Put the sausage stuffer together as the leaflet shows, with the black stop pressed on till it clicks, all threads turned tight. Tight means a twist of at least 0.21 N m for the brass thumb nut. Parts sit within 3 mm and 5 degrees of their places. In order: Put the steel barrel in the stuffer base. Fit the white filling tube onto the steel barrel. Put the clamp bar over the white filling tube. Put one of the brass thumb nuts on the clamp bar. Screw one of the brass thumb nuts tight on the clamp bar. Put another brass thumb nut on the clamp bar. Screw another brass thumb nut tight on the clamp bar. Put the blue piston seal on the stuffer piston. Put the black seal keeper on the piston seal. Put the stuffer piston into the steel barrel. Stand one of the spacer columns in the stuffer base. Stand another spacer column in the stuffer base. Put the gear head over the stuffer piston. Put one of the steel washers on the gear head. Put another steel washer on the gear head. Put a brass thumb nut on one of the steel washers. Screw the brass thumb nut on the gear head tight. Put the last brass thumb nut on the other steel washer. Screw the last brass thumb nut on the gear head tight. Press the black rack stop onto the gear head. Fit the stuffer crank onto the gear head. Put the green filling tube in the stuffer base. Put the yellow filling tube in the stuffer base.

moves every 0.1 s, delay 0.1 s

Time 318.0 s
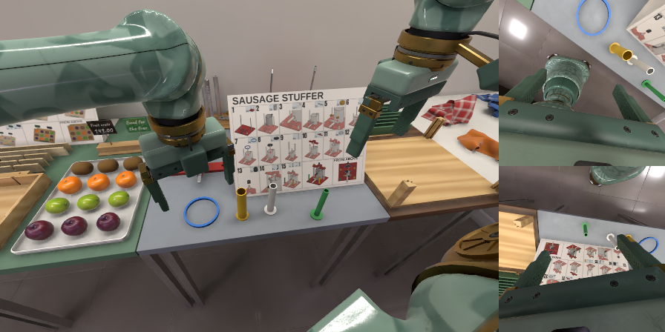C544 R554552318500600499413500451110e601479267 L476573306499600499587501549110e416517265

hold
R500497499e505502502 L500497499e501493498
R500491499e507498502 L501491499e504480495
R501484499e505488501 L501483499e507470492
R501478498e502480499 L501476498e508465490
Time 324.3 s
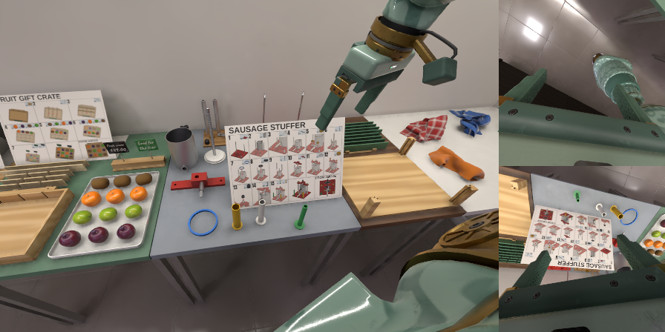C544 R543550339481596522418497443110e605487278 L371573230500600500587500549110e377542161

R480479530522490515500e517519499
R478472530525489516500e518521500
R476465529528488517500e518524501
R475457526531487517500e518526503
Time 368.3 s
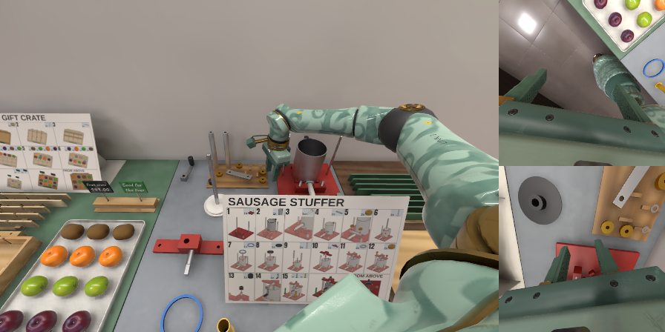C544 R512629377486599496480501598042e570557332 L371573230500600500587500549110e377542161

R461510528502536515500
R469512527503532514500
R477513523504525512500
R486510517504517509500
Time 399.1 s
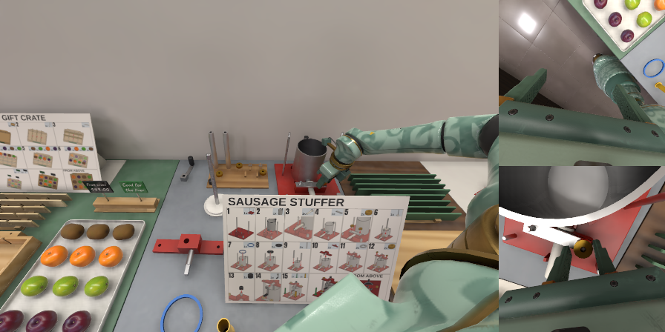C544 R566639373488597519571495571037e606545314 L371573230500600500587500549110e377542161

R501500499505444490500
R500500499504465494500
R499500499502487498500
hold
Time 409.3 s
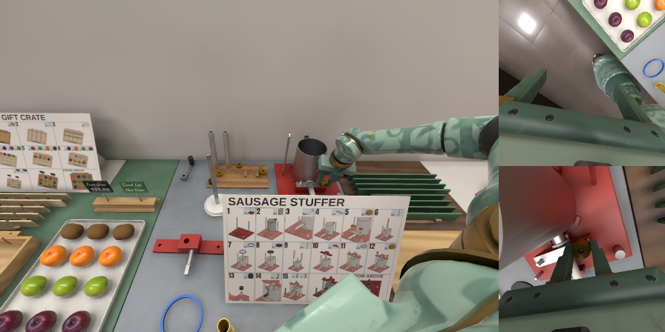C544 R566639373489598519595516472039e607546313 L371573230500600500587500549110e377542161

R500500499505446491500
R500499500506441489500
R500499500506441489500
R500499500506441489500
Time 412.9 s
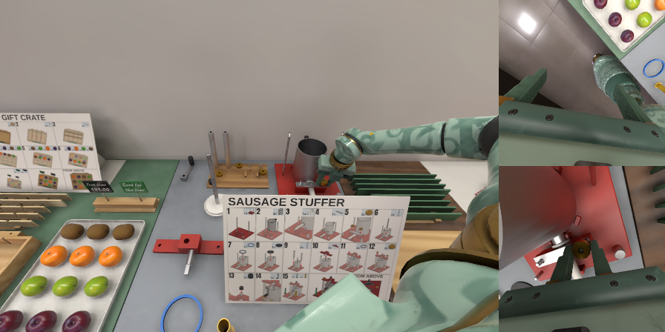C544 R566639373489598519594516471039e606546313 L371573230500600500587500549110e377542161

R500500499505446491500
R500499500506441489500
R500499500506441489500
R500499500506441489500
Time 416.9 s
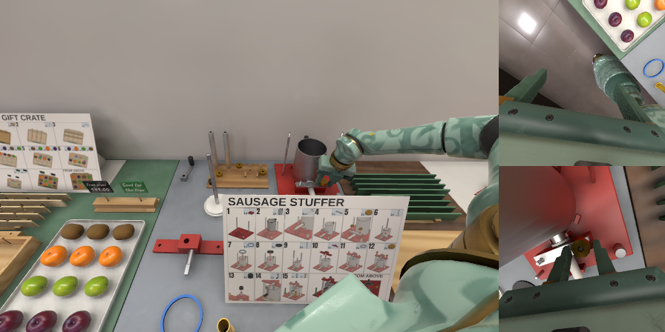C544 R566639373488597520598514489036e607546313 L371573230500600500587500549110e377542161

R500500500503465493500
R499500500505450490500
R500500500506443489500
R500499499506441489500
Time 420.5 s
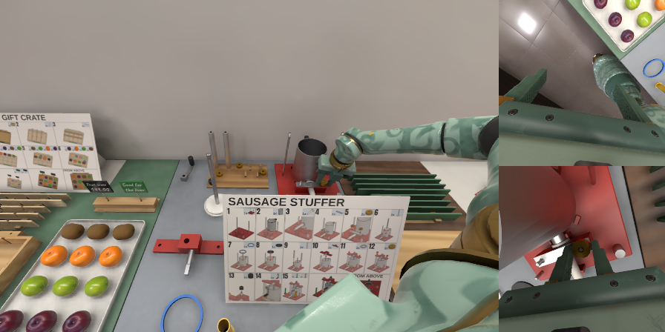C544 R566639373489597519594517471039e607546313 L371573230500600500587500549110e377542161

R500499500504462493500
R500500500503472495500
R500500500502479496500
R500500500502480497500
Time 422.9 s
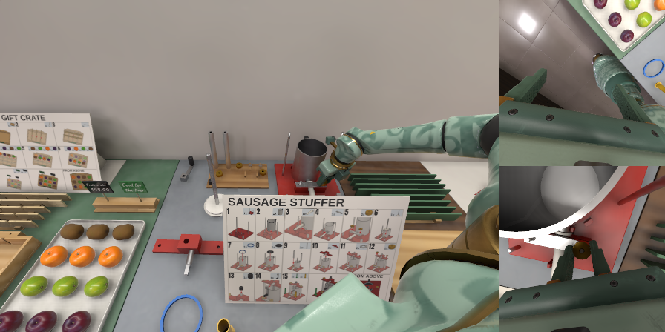C544 R567639374489597520598507520027e607546313 L371573230500600500587500549110e377542161

R499500496494550511510
R499500496497521505508
R500499498500495500500
R500499500501483497500
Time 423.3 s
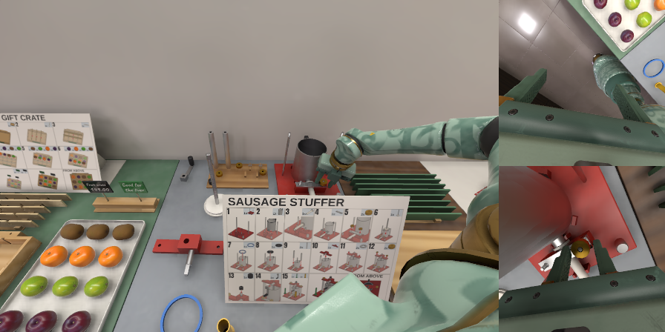C544 R566639373488597520594517470036e607546313 L371573230500600500587500549110e377542161

R501500500502481497500
R500500500502480497500
R500500500503475495500
R500499500504461492500e499497501
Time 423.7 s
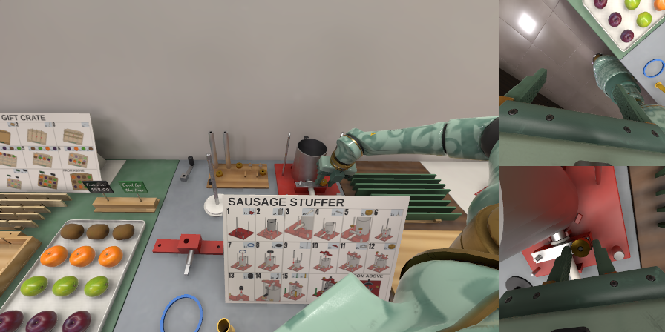C544 R566639373488597519599513498036e607546313 L371573230500600500587500549110e377542161

R500499499505449490500
R500499500506443490500
R500500500506441489500
R500500500506441489500
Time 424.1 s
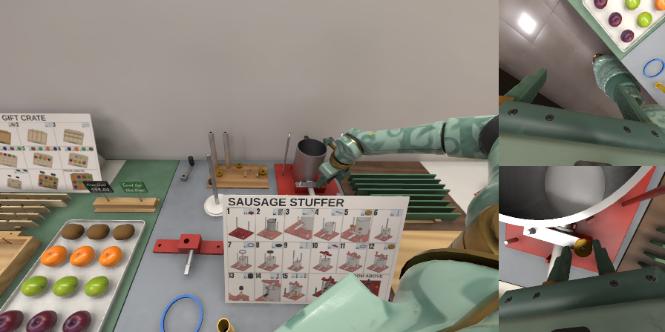C544 R566639373488597519575496566036e607546313 L371574230500600500587500549110e377542161

R500500500505455492485
R499499500500498500500e500497500
R498499498495538507500e499498501
R498500497494557511500
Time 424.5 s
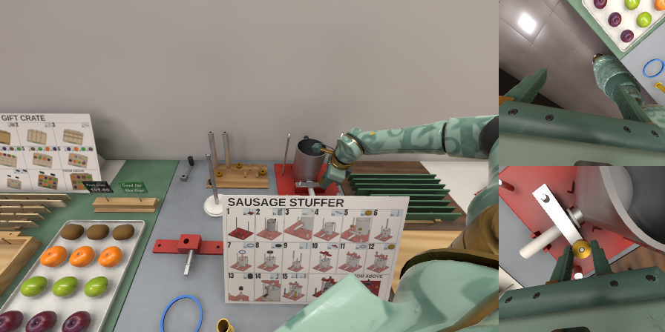C544 R567639373488597520549489586029e606545313 L371573230500600500587500549110e377542161

R498500497494560512500
R498500497493560512500
R499501497493560512490
R499500498493560512500
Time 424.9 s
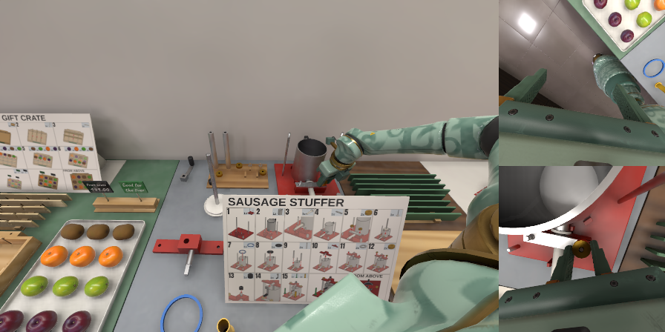C544 R566639373489597520598507520029e607546313 L371573230500600500587500549110e377542161

R499500498494550511510e499498502
R499500498497522506507
R500499500501495500500
R501499499502483497500
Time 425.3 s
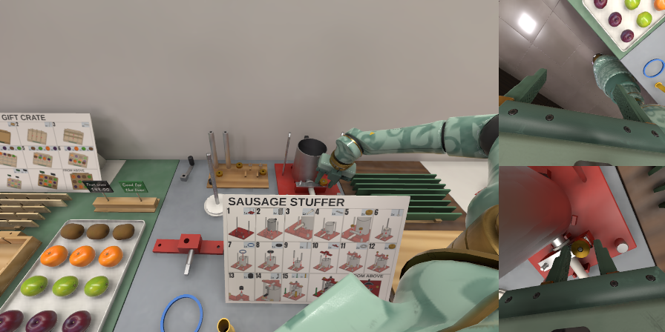C544 R566639373488597519594517470036e607545313 L371573230500600500587500549110e377542161

R500500499502480497500
R500500500502480497500
R500500500502476495500
R500499500504462492500
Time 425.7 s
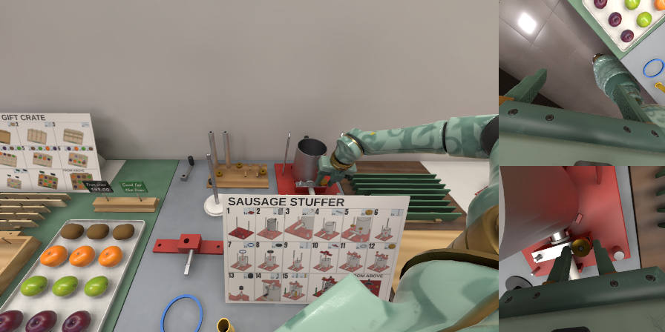C544 R566639373488597520599513498036e607545313 L371573230500600500587500549110e377542161

R500499500505448490500
R500499500506442490500
R500500500506441489500
R500500500506441489500
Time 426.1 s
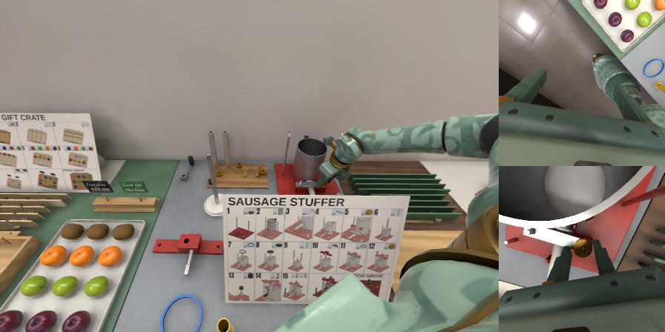C544 R566639373488597519575496566036e607545313 L371573230500600500587500549110e377542161

R500500500505456492485
R500499500500498500500
R499500496495538507500e499498501
R499500496494556511500
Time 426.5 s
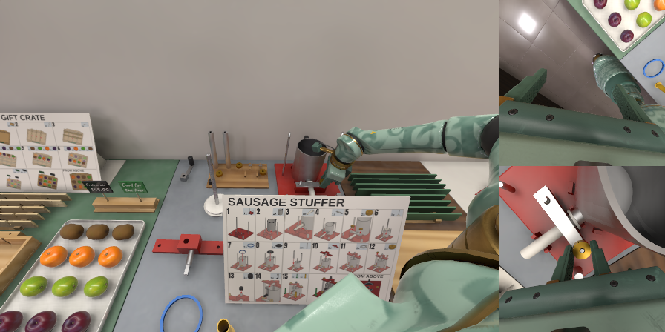C544 R566639373488597520549489586028e606545313 L371573229500600500587500549110e377542161

R499501496493560512492
R500501496493561512500
R500501496492561511500
R499501496492560512500
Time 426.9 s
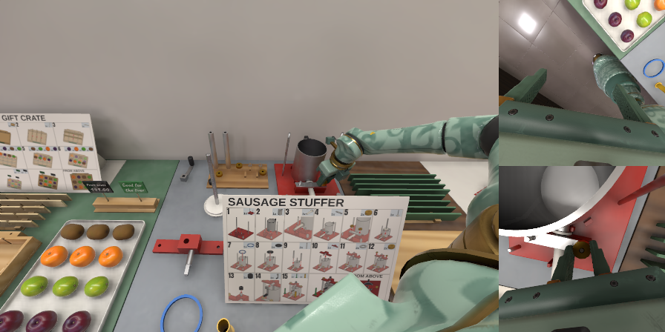C544 R566639374489597521598507520027e607546313 L371574230500600500587500549110e377542161

R499501497494546510510
R499501497499503502508
R500499499503468495500e499497502
R500499499503464494500
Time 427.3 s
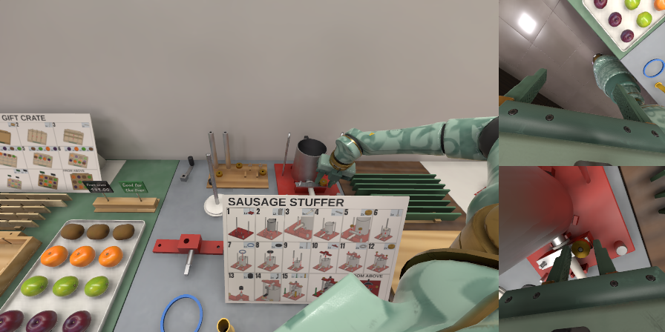C544 R566640373488597519598514487036e607546313 L371573230500600500587500549110e377542161

R499499500503473495500
R500500500502479496500
R500500500502481497500
R500500500502481497500
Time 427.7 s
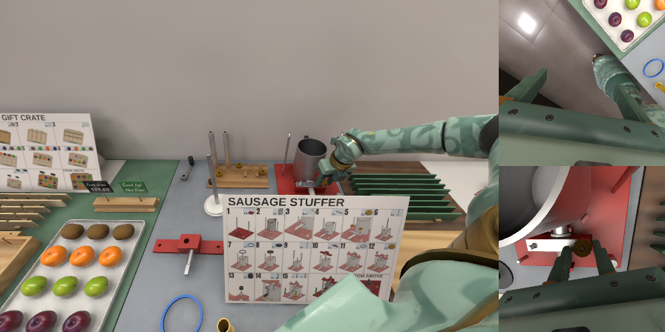C544 R566639373488597519596507526036e607545313 L371573230500600500587500549110e377542161

R500499500503476495500
R500499500504462493500
R500499499505448490500
R501500499506442489500
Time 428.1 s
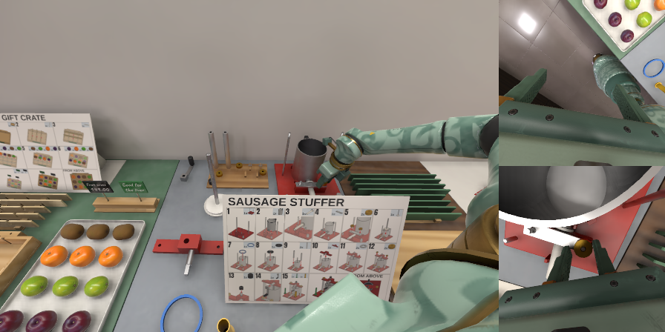C544 R566639373488597519575496566036e607545313 L371573230500600500587500549110e377542161

R500500500505448491500
R499499500503470495500
R499499499501489498500
R499499499
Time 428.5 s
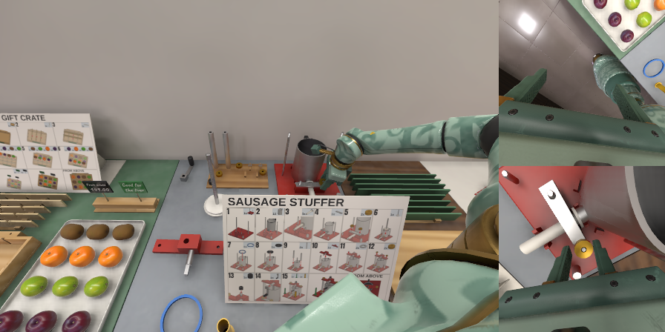C544 R566639373488597519524484596036e607545313 L371573230500600500587500549110e377542161

hold
R499500499499508502485
R499500499497529506500
R499500496494549509500e500498500
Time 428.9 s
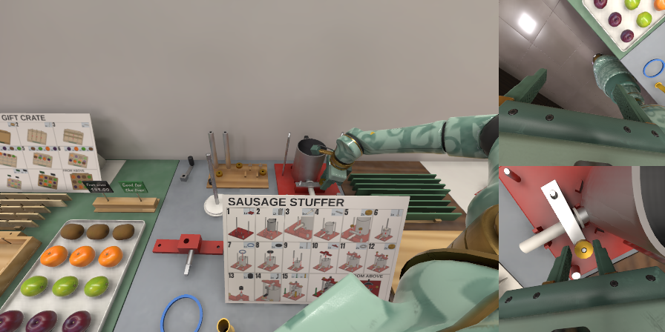C544 R566639374488597520532485593029e607546313 L371573230500600500587500549110e377542161

R499501496493558511500e499498501
R499501496493560512500
R499501496493560512490
R499501496492560512500
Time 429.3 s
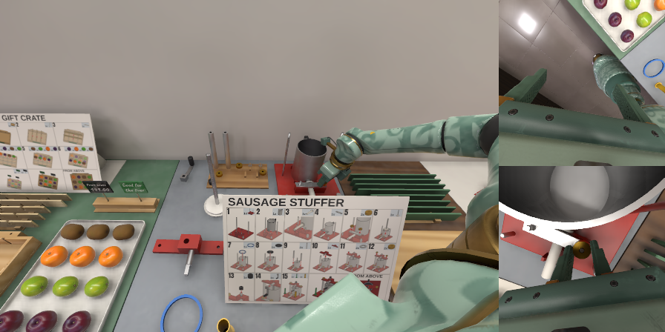C544 R566639374488597521591503540029e607546313 L371573230500600500587500549110e377542161

R499500496492560512500
R499500497494550511510
R499499498497522505507
R500499499500495500500
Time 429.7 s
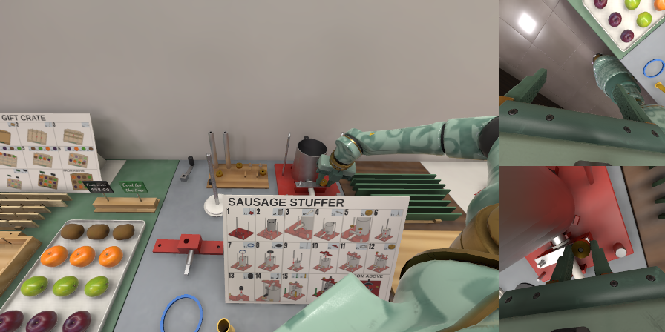C544 R566640373488597520593518467038e607546313 L371573230500600500587500549110e377542161

R500500500502482497500
R501500500502481497500
R500500499502481496500
R500499499502476495500
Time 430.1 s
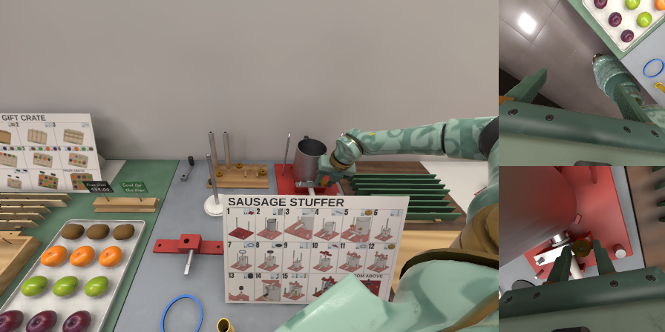C544 R566639373488597520598514490036e607546313 L371573230500600500587500549110e377542161

R500500500504461493500e498497503
R500500500505448491500
R500499500506442489500
R500500499506441489500
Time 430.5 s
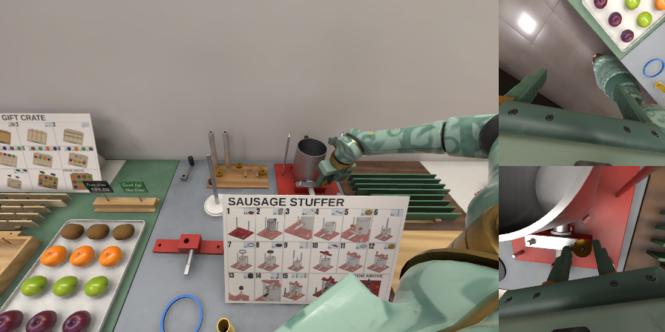C544 R566639373488597519587501549036e607545313 L371573230500600500587500549110e377542161

R500500500506441489500
R500499500505455492485
R499499500500498500500
R499499498496538507500
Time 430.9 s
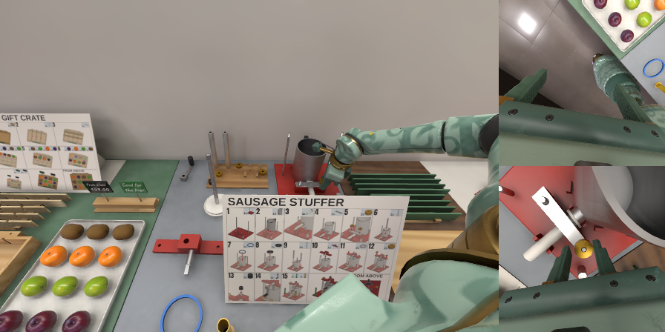C544 R567639373488597520536486592029e607545313 L371573230500600500587500549110e377542161

R498500497494557511500
R498500497493560512500e500499500
R498500498493560512500
R498501498493560512490
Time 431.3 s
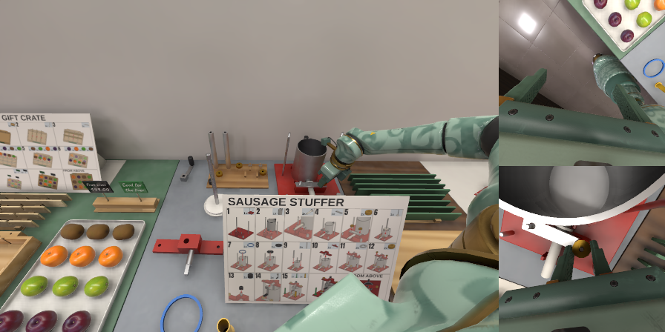C544 R567639373488597520592503540028e607546313 L371573230500600500587500549110e377542161

R498501498494560512500
R499500499495546510510
R499500499499503502509
R500500499503468495500
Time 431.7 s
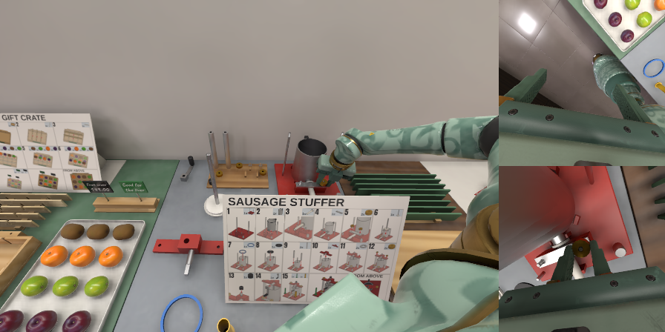C544 R566639373489597519595516473038e607546313 L371573230500600500587500549110e377542161

R500500499504464494500
R500500500503474496500e499497502
R500499500502479496500
R500499500502480496500
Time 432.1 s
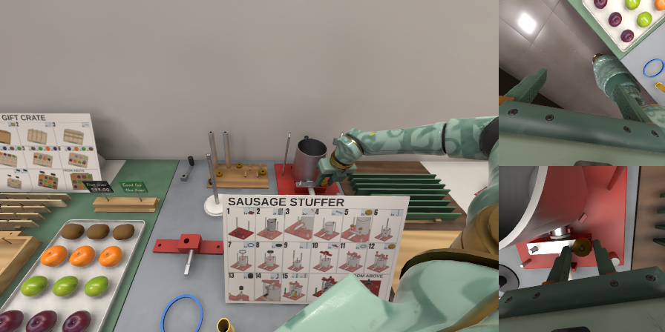C544 R566639373488597520598508519036e607545313 L371573230500600500587500549110e377542161

R500500499502481496500
R500499500502476496500
R500499500504461493500
R500500500505448491500
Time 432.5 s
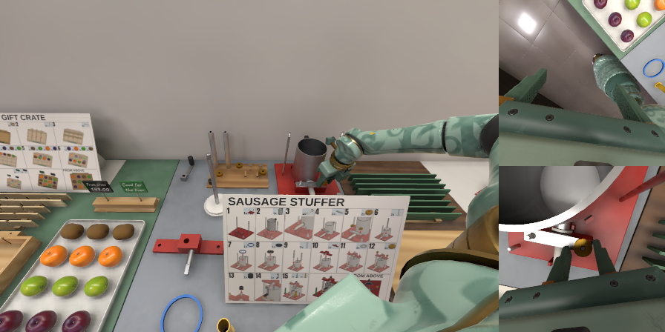C544 R566639373488597519586501551036e607545313 L371573230500600500587500549110e377542161

R500500500506443489500
R500499500505455492484
R500499500500498500500
R500499499496538507500
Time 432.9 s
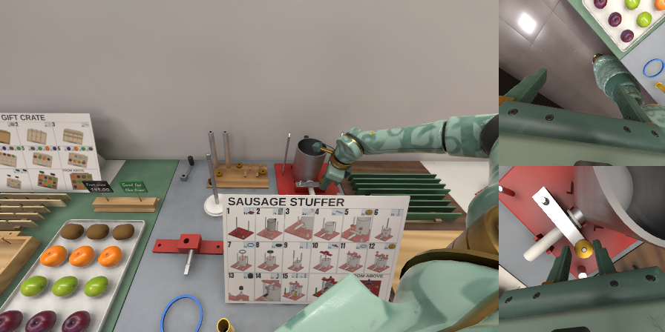C544 R567639373488597520536486592029e607545313 L371573229500600500587500549110e377542161

R498500497494556510500e499499501
R499500497493560512500
R499501497493561512500
R499501497493561512490
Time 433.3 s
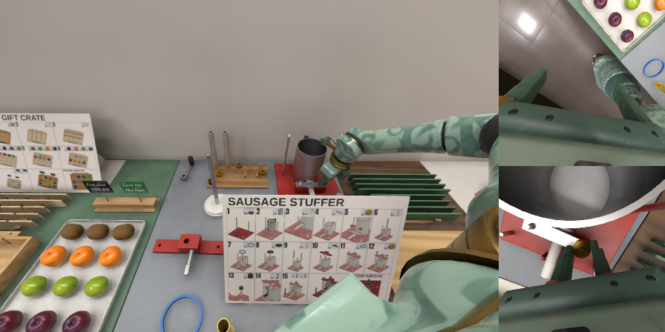C544 R566639373488597520591503541029e607546313 L371573230500600500587500549110e377542161

R499501497493561512500
R499500497494551511510
R499501497497522506507
R499500498500495501500
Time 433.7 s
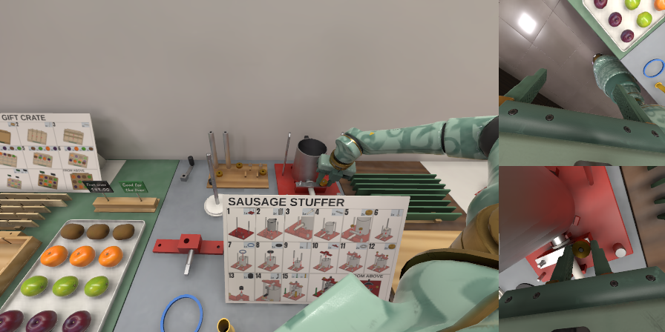C544 R566639373489597520593517467039e607546313 L371573230500600500587500549110e377542161

R500499500501483498500
R500500500502481497500
R500500500502481496500
R500500499502476495500e499496501
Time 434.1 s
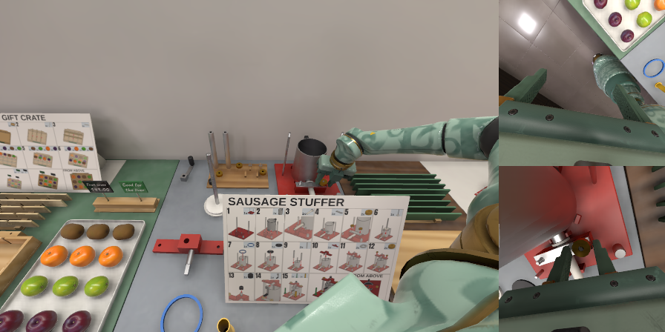C544 R566639373488597520598514490036e607546313 L371573230500600500587500549110e377542161

R500499500504461493500
R500499500505448491500
R500500499506442489500
R500500500506441489500
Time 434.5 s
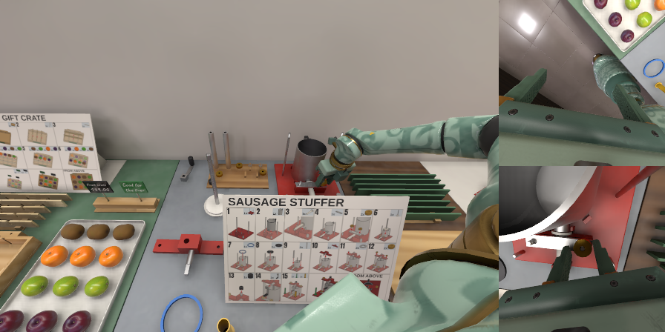C544 R566639373488597519587501549036e607546313 L371574230500600500587500549110e377542161

R500500500506441489500
R500499500505449491500
R500499500503470495500
R500499499501489498500
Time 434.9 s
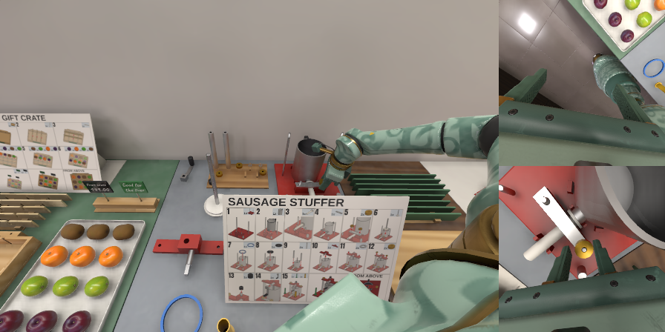C544 R566640373488597519528485595036e606546313 L371573230500600500587500549110e377542161

hold
hold
R500500499498525505485e499498502
R500500499495548509500
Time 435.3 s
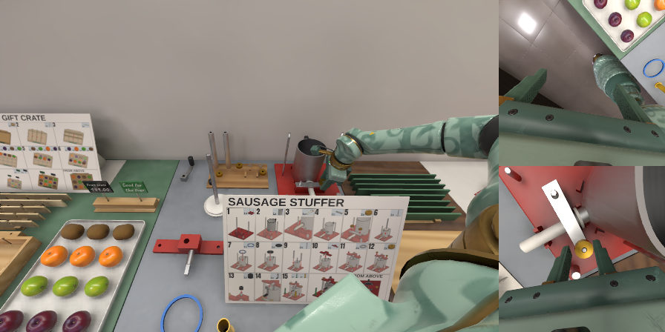C544 R566639373488597519527485595036e606545313 L371573230500600500587500549110e377542161

R499501496493558511500
R500501496494559511500
R500501496493560512500
R499501496493558511492
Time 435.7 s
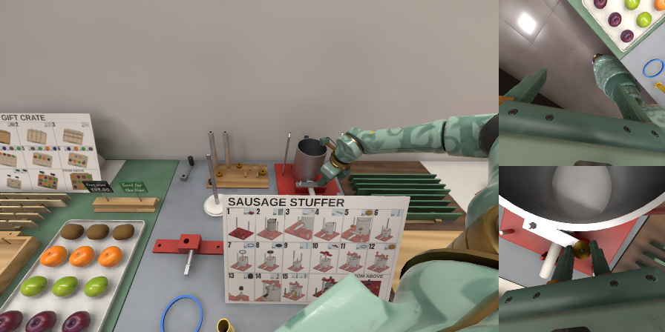C544 R566639374488597520590502544027e607546313 L371573230500600500587500549110e377542161

R500499500500497499500
R500499501503475495490
R500499501502486498490
hold
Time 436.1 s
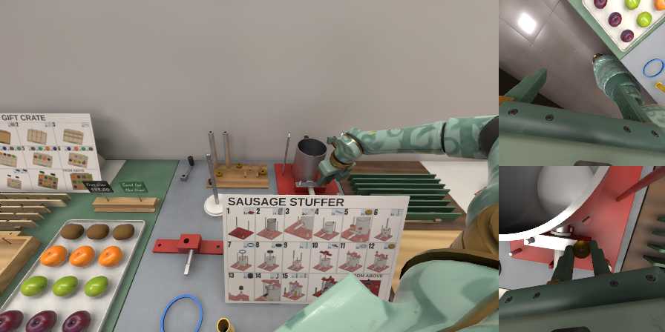C544 R567639374489597520593503536027e607546313 L371573230500600500587500549110e377542161

hold
R500499500500500501510
hold
hold
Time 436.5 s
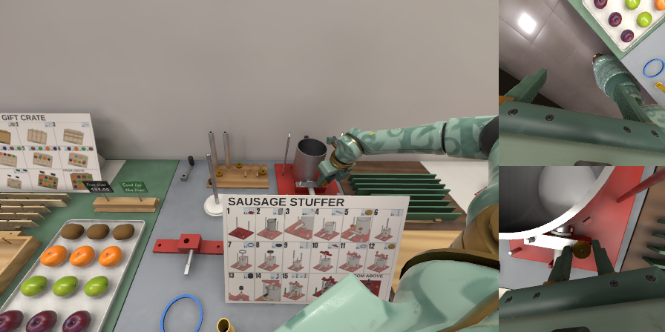C544 R566639374488597520593504537037e607546313 L371573230500600500587500549110e377542161

hold
R500500499500500500500
R500500498501486497500
R500500497503467493500
R500500498504454491500
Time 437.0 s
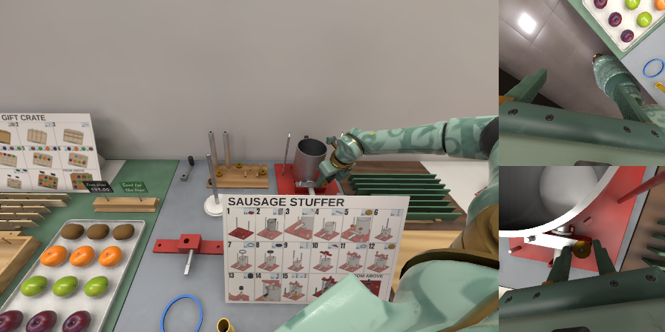C544 R566639373488597520587501550037e607546313 L371573230500600500587500549110e377542161

R500499499504452491500
R500499500503465494500
R500500500502485497500
R500500500
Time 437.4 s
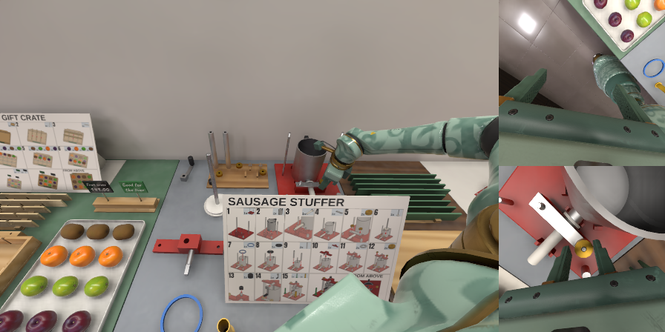C544 R566639373488597519546489588037e607546313 L371573230500600500587500549110e377542161

R500500500500500500500
R500499500
hold
R500499499500500500464
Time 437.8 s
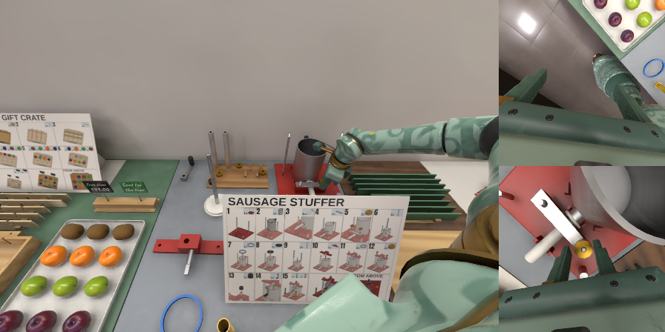C544 R566639373488597519546488588037e607546313 L371573230500600500587500549110e377542161

hold
hold
hold
hold
R499500497499506501500
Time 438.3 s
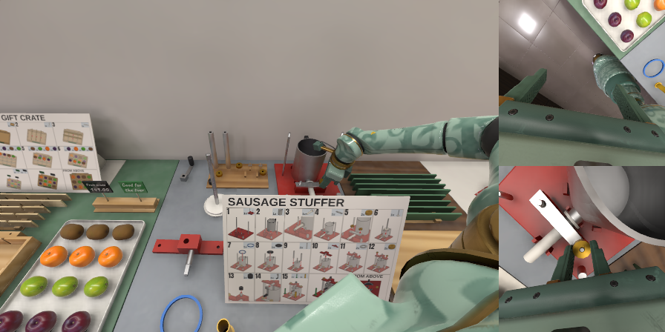C544 R567639373488597520546488588027e607546312 L371573230500600500587500549110e377542161

R499501497498513503500
R499501497498518504500
R500499499501497499500
hold
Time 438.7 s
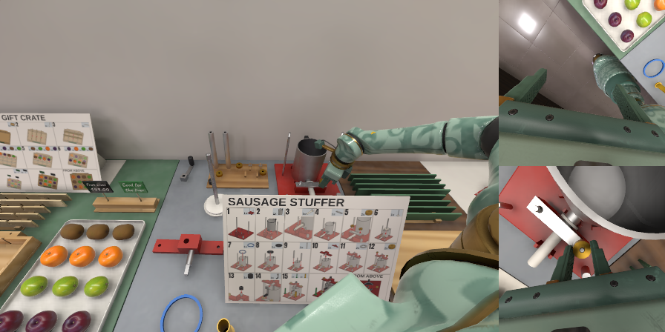C544 R566639374488597520558491581028e607546312 L371573230500600500587500549110e377542161

hold
hold
hold
R499499499500500500510
hold
